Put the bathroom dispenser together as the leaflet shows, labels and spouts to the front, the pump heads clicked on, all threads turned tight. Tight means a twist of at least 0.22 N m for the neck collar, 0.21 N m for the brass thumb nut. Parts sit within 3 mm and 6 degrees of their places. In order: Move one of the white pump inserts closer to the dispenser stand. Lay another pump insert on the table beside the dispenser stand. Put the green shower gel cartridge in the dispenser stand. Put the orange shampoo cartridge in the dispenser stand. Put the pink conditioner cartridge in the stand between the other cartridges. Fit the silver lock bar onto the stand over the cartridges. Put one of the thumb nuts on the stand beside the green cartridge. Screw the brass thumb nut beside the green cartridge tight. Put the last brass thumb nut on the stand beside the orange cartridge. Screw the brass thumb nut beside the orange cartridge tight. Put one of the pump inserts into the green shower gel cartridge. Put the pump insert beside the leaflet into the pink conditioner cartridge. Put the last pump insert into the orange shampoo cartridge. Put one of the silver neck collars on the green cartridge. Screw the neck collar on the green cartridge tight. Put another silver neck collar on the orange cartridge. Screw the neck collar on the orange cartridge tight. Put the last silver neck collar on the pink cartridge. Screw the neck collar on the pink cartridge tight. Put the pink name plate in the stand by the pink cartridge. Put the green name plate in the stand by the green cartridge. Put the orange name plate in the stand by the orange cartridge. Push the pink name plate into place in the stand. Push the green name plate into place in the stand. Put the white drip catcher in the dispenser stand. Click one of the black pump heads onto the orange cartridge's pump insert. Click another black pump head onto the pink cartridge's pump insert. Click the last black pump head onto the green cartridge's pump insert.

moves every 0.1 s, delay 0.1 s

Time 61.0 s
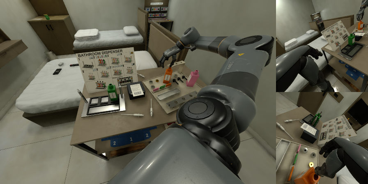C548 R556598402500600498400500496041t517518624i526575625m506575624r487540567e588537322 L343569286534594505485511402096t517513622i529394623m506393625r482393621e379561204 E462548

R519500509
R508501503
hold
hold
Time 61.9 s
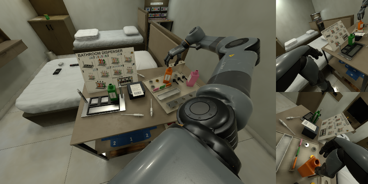C548 R563598406501600498400501498041t517518624i526575625m506575624r487540567e585540325 L343569287534594505485511402096t517513622i529394623m506393625r482393621e379561204 E462548

R500514499
R500516499500499500500
R500513500
R500512500
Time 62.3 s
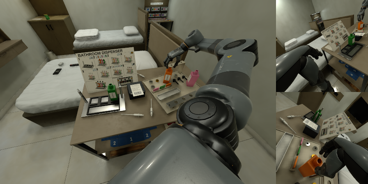C548 R563603405501600498400501496041t517518624i526575625m506575624r487540567e585541326 L343569287534594505485511402096t517513622i529394623m506393625r482393621e379561204 E462548

R500510500
R500505500
hold
hold
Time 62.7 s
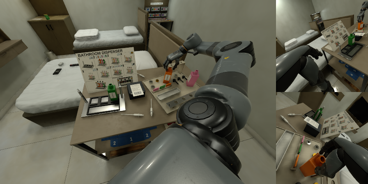C548 R563607406501600498400501496041t517518624i526575625m506575624r487540567e584543326 L343569287534594505485511402096t517513622i529394623m506393625r482393621e379561204 E462548

R500500499t500503500i500497500m500497500
Rt500505500i500495500m500495500
R500500500t500505500m500495500
Rt500505500i500495500m500495500
Rt500504500i500495500m500495500
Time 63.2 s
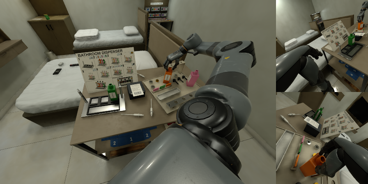C548 R563607405501600499400501496033t517522624i526571625m506571625r487540567e584543326 L343569287534594505485511402096t517513622i529394623m506393625r482393621e379561204 E462548

Rt500504500i500495500m500495500
Rt500504500i500495500m500495500
Rt500504500i500495500m500495500
Rt500504500i500499500m500495500
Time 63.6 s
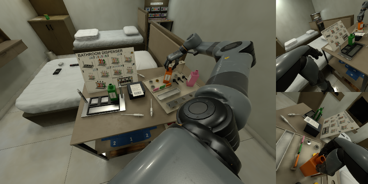C548 R563607405501600498400501496023t517526624i525566625m506565625r487540567e584543326 L343569287534594505485511402096t517513622i529394623m506393625r482393621e379561204 E462548

Rt500505500m500495500
Rt500501500i500499500m500499500
Rt501509497i499493498m500496498r500500499
Rt501516495i499489497m500492496r500500497
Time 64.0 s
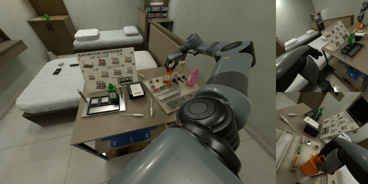C548 R563607405501600498400501496018t517529624i525565625m506562625r487540567e584543326 L343569287534594505485511402096t517513622i529394623m506393625r482393621e379561204 E462548

Rt502518494i499489497m500491496
R500498500r500500497
R499489500t502518494i499490497r500500497
R498478499i499489497m500491496r500500497
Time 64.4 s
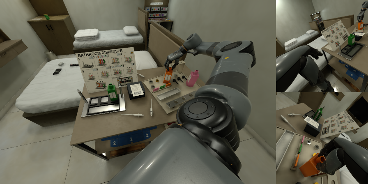C548 R563607405501600498400501496015t517531623i525563625m506561624r487540564e584543326 L343569286534594505485511402096t517513622i529394623m506393625r482393621e379561204 E462548

R495471497500499500500t502519494r500500497
R490465495500498500500t502521493i499488496m500490496r500500497
R482458492500497500500t503524491i499486495m500489495
R475453490500496500500m500488495r500501498
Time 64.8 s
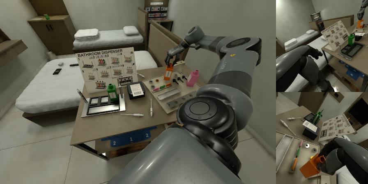C548 R561596405501600499400501495015t516531623i525563625m506561624r487540560e585539325 L343568286534594505485511402096t517513622i529394623m506393625r482393621e379561204 E462548

R469452490500496500500r500501498
R463454490500496501500
R455463492500495501500
R449474496500495500500r500501499
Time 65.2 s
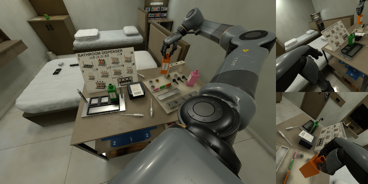C548 R548576401501600499401501489014t516531623i525563625m506561624r487541557e585534323 L343569287534594505485511402096t517513622i529394623m506393625r482393621e379561204 E462548

R444485499499496500500
R441493501499496500500e477501517
R440497502500495501500e474501517
R441498501501496501500
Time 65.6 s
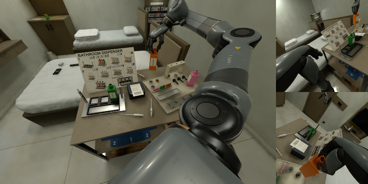C548 R524568400502600498402501482014t516531623i525563625m506561625r486542557e577534329 L343569286534594505485511402096t517513622i529394623m506393625r482393621e379561204 E462548

R441500499500496500500
R442499496500496500500
R442499491500496501500
R443499485501495501500
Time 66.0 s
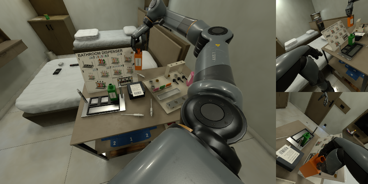C548 R497568399502600498403501475014t516531623i525563625m506561625r486542557e563535337 L343568286534594505485511402096t517513622i529394623m506393625r482393621e379560204 E462548

R446499477501495501500
R449498470500496500500
R453498465500496500500
R456498461500496501500
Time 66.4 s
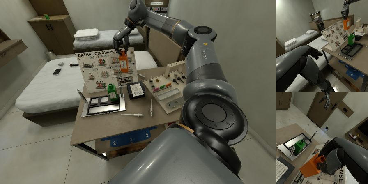C548 R473568390502600499405501469014t516531623i525563625m506561625r486542557e554535340 L343569286534594505485511402096t517513622i529394623m506393625r482393621e379560204 E462548

R458499459500496501500
R458500459500495501500e485495502
R457501459500495500500
R457505460500496500500
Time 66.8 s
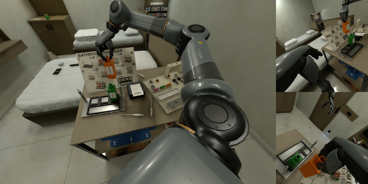C548 R454569373501600499407501462014t516531623i525563625m506561625r486542557e548534341 L343569286534594505485511402096t517513622i529394623m506393625r482393621e379561204 E462548

R458516465500496501500
R460526471500496501500
R464537478500496500500
R467543484500496500500
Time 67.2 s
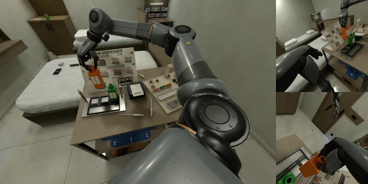C548 R435576357501600499410501456014t516531623i525563625m506561625r486542557e537536343 L343569287534594505485511402096t517513622i529394623m506393625r482393621e379561204 E462548

R472543489500496501500
R478538492500497501500
R487531495
R495523497
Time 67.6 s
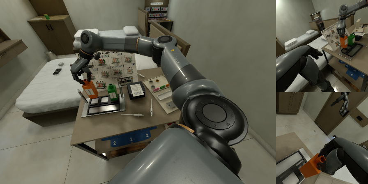C548 R422594351501600499413501451014t516531623i525563625m506561625r486542557e525545343 L343569286534594505485511402096t517513622i529394623m506393625r482393621e379561204 E462548

R500513500
hold
hold
R500498499500499500500
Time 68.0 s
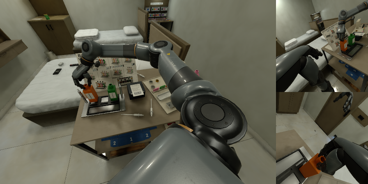C548 R421601350501600499413500451014t516531623i525563625m506561625r486542557e524548343 L343569286534594505485511402096t517513622i529394623m506393625r482393621e379561204 E462548

hold
hold
hold
R501504500500501501500
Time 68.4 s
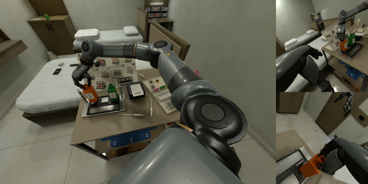C548 R421601350501600499413500450014t516531623i525563625m506561625r486542557e523548343 L343569286534594505485511402096t517513622i529394623m506393625r482393621e379561204 E462548

R500510500499502501500
R500512500t505524491m500488494r500501500
R500511499500501500500
hold
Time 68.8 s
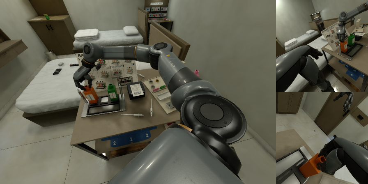C548 R421605350500600498412499452014t517531623i525563625m506561624r486542556e524550343 L343569286534594505485511402096t517513622i529394623m506393625r482393621e379561204 E462548

R501501500
hold
hold
R500501500t502518494i499489496m500491496
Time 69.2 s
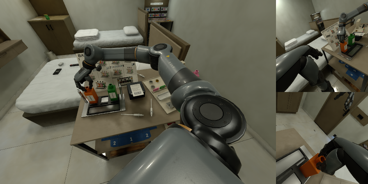C548 R421606350500600498412499452014t518531623i525563625m506560624r486543556e524551343 L343569287534594505485511402096t517513622i529394623m506393625r482393621e379561204 E462548

Rt501506499i500496499m500497499
Rt500499500i500501500m500501500
Rt500499500i500501500
Rt500499500i500502500m500502500
Rt500498500i500502500m500502500
Rt500495500i501506500m500507500r500499502
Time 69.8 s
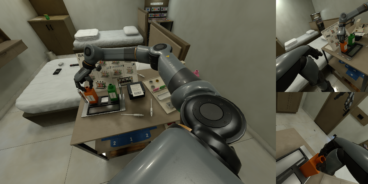C548 R421607350500600499412499452019t517528624i525565625m506563624r486543556e524551343 L343569287534594505485511402096t517513622i529394623m506393625r482393621e379561204 E462548

Rt500489500i501511500m500514500r500499505
Rt500491500i501509500m500514500r500499505
Rm500507500r500499505
Ri500501500m500501500r500499505
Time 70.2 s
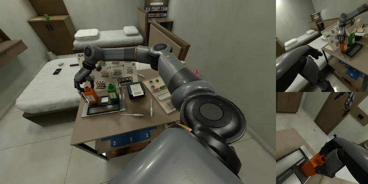C548 R421607350500600498412499452040t517519624i526575625m506576625r487542561e524551343 L343569287534594505485511402096t517513622i529394623m506393625r482393621e379561204 E462548

Rm500498500r500499504
Rr500499503
Rr500499502
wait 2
R501498500
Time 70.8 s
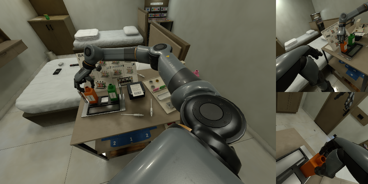C548 R421607350500600498412499452041t517518624i526575625m506575624r487540567e524551343 L343569287534594505485511402096t517513622i529394623m506393625r482393621e379561204 E462548

R502489500
R504480500
R513478502500502500500
R525481505500504500500
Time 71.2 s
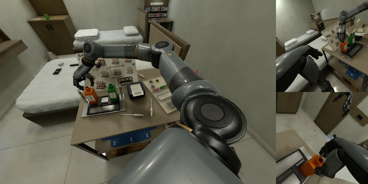C548 R422601351500600498412499453041t517518624i526575625m506575624r487540567e525548343 L343569286534594505485511402096t517513622i529394623m506393625r482393621e379561204 E462548

R540483510500506500500
R552486512499508500500
R557489513499509500500
R558492513500509500500
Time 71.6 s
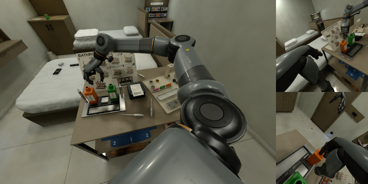C548 R441594355500600499407499462041t517518624i526575625m506575624r487540567e542543344 L343569286534594505485511402096t517513622i529394623m506393625r482393621e379561204 E462548

R558496513500509499500
R558499513499509499500
R558500514499509499500
R558500514500509499500
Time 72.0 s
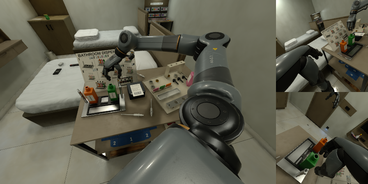C548 R466592361499600499403499476041t517518624i526575625m506575624r487540567e566539337 L343569287534594505485511402096t517513622i529394623m506393625r482393621e379561204 E462548

R558500513500509499500
R558500513499509500500
R558500514499509500500
R558501514500509499500
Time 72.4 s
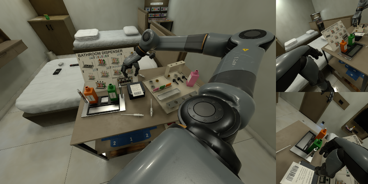C548 R492592367499600498401499490041t517518624i526575625m506575624r487540567e584534324 L343569287534594505485511402096t517513622i529394623m506393625r482393621e379561204 E462548

R558501513500508499500
R558500514500508499500
R557500514500509499500e515494474
R557500514500509499500e513496476
